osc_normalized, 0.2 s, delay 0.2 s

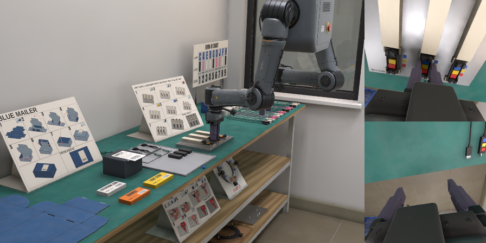R 250 -300 911, 0 0 -100, 0 -100 0, 94. L 373 62 839, 0 0 -100, -1 -100 0, 19. Base. Camera -551 2058 1476, 47 -85 -25, -87 -49 1

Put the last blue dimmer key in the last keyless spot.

[0.000, 0.000, 0.000, 0.000, 0.000, 0.000, -1.00, -0.058, 0.155, 0.031, -0.001, -0.001, 0.041, 0.53, 0.000, 0.000, 0.000]
